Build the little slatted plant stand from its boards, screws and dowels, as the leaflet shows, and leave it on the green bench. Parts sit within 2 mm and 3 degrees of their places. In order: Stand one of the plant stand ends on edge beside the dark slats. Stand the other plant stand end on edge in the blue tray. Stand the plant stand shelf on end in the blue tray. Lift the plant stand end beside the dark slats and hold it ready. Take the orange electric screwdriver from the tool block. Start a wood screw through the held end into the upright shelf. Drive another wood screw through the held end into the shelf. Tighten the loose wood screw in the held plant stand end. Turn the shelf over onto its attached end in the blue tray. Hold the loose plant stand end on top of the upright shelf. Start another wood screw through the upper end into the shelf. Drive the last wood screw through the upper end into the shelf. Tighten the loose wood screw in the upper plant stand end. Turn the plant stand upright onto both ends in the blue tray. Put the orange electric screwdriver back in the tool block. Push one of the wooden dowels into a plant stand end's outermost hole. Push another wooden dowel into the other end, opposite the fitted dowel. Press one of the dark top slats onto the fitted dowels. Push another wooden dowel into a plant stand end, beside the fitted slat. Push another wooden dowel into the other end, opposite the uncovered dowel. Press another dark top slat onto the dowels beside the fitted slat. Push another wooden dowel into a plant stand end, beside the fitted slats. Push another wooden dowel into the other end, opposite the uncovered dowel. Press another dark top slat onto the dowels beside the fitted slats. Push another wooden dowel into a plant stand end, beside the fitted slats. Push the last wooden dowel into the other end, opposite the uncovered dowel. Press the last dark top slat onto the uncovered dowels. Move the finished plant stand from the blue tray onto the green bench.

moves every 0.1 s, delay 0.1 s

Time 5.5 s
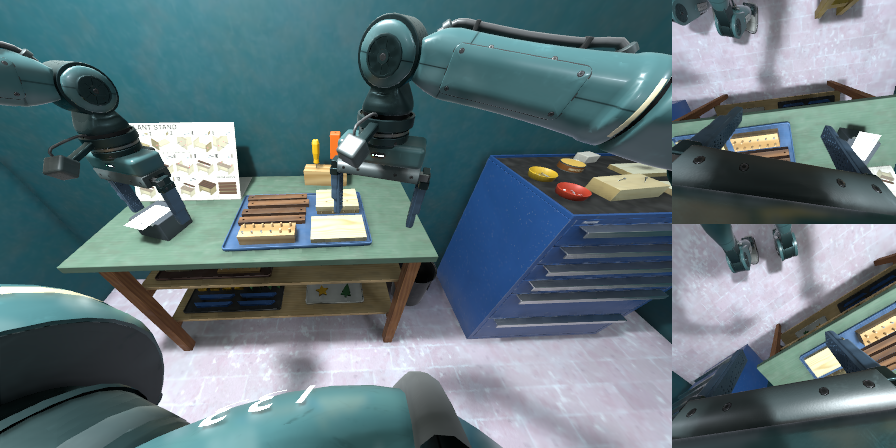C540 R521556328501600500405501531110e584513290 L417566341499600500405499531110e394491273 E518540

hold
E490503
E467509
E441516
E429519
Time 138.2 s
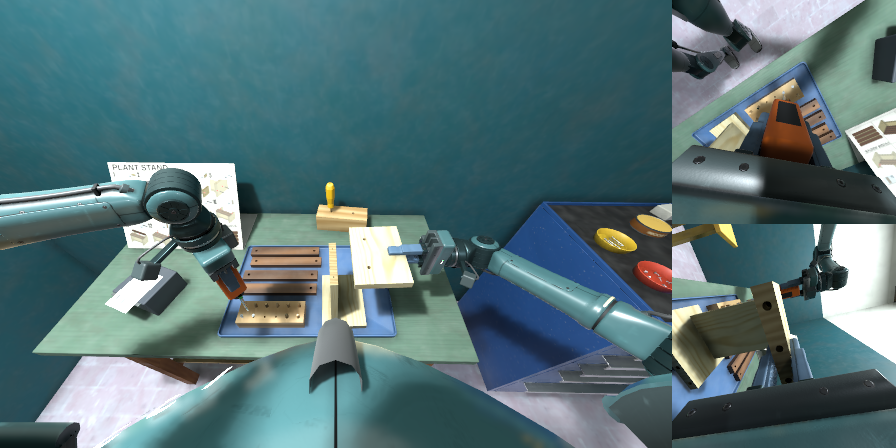C545 R535602332400501495499400500017e621578271 L449603315499600500428500570042e384540281 E500545

L501513501
L501511501
L500509500
L500505500
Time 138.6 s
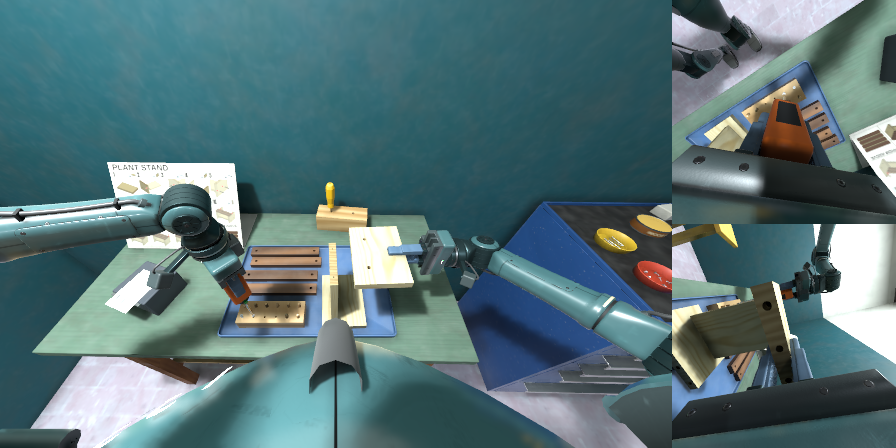C545 R535602332400501495499400500017e621578271 L449608316499600499428500569042e385542282 E500545

hold
hold
hold
hold
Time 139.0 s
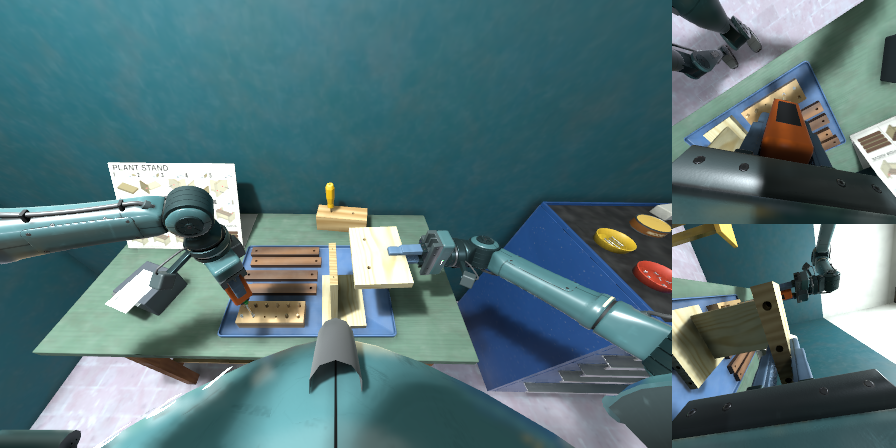C545 R535602332400501495499400500017e621578271 L449609316499600499428500569042e385542282 E500545

hold
hold
hold
R500500500
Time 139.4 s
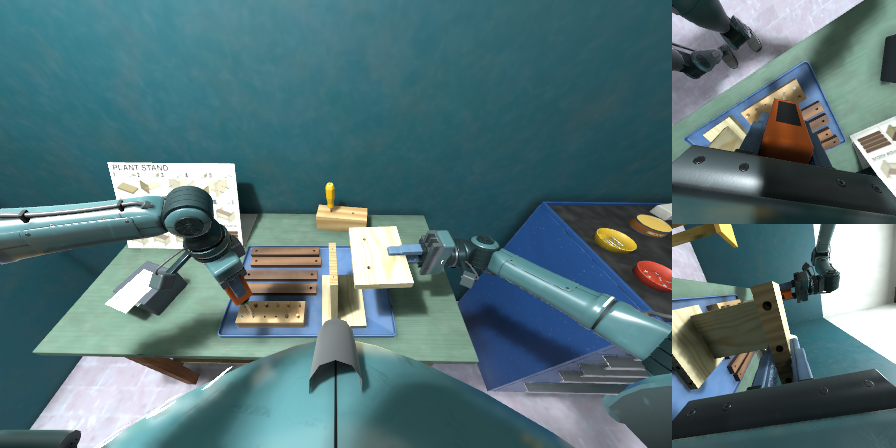C545 R535602332400501495499400500017e621578271 L449609316499600500427500569042e385542282 E500545

hold
hold
hold
hold
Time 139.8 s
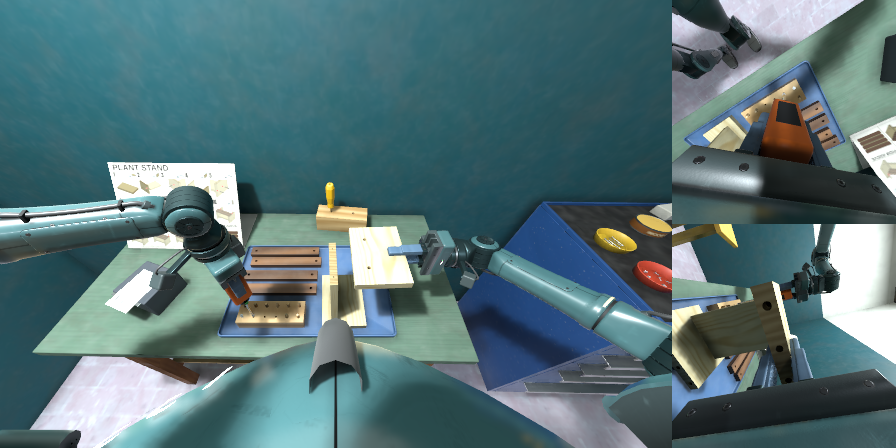C545 R535602332400501495499400500017e621578271 L449609316499600500427499569042e385542282 E500545

L500492500
L500480500
L500469500
L501464500
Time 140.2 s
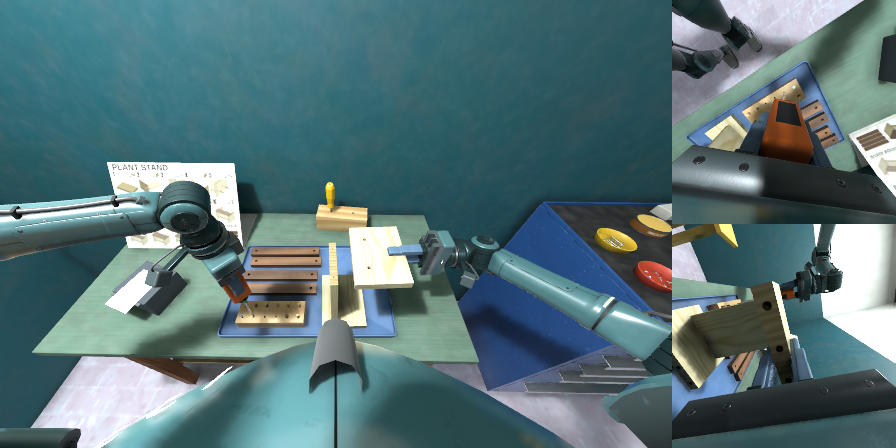C545 R535602332400501495499400500017e621578271 L450603315499600500428500569042e385539281 E500545

L504457502
L507451504e504479506
L509446505e509475510
L510442505e509476510
